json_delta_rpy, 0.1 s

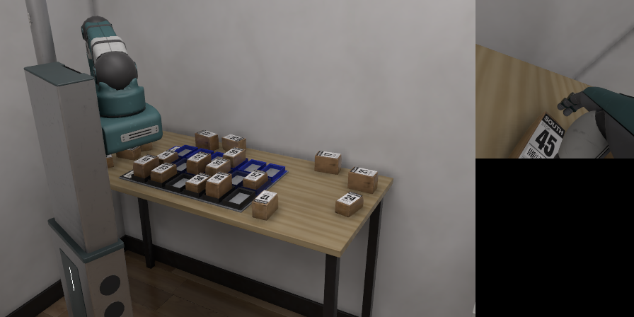R 234 593 63, -3 -3 -100, 33 94 -3, 96, tips 15 -20 119, 21 113 120, 4 114 121. Base. Camera -513 -1248 851, 57 72 -40, 78 -63 -3

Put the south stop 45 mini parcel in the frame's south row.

{"arm": {"position": {"x": 0.0, "y": 0.1, "z": -1.2}}}
